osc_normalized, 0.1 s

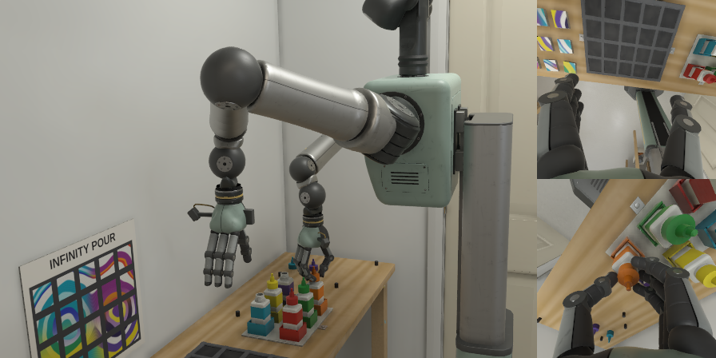R 361 -196 943, -1 0 -100, 71 71 0, 27, tips 0 -21 144, 23 15 145, 0 24 147, -23 16 145. L 392 274 1125, 0 0 -100, 0 -100 0, 126, tips 0 76 145, 23 -74 147, 0 -74 147, -23 -74 147. Base. Camera -158 1394 1575, 37 -91 -20, -93 -37 -4

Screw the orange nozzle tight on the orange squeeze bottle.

[0.002, 0.006, -0.003, 0.003, -0.002, -0.330, 0.81, 0.000, 0.000, 0.000, 0.000, 0.000, 0.000, 0.000, 0.000, 0.000, 0.000, 0.000, 0.000, 0.000, 0.000, 0.000, 0.000, 0.000, 0.000, -1.00, 0.000, 0.000, 0.000, 0.000, 0.000, 0.000, 0.000, 0.000, 0.000, 0.000, 0.000, 0.000, 0.000, 0.000, 0.000]
